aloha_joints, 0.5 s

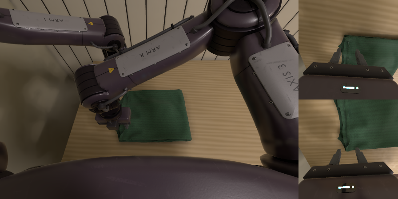R joints 108 -12 -106 102 -68 13 23, 305 122 107, 0 0 -100, 0 -100 0, 46. L joints 111 25 -122 95 -66 17 -22, 505 122 107, 0 -1 -100, 0 -100 1, 46. Torso joints 705. Base. Head 0 58. Camera 125 2 601, 53 0 -85, 0 -100 0
[1.933, 0.437, -2.122, 1.656, -1.147, 0.293, -0.379, 0.42, 1.888, -0.203, -1.843, 1.775, -1.184, 0.229, 0.407, 0.42, 0.705, 0.000, 0.000, 0.000, -0.003, 1.012]

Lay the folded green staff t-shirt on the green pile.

[1.932, 0.425, -2.119, 1.651, -1.150, 0.294, -0.372, 0.42, 1.888, -0.188, -1.842, 1.791, -1.181, 0.223, 0.409, 0.42, 0.705, 0.000, -0.067, -0.001, -0.005, 1.011]
